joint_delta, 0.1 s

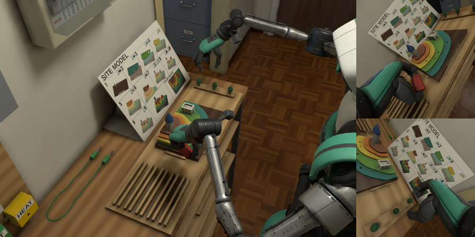R joints 66 56 -44 86 77 -70 -10, 603 -297 136, -1 0 -100, 86 51 -1, 48, tips 15 15 124, 24 79 126, 7 78 126, -10 40 66, -21 39 59. L joints 53 45 -41 118 50 -81 24, 507 123 113, 0 1 -100, -89 46 0, 45, tips 15 -17 124, 24 -78 126, 6 -78 125, -10 -41 61, -21 -40 55. Torso joints 230. Base. Camera 190 780 973, 33 -63 -70, -90 -43 -4

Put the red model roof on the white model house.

R498500500498500502499501t500500500i500500500m500500500r500500500l499500499 L570436472469478440553485t500497500i499502499m500502499r500500500l500500500 T501 B500500500
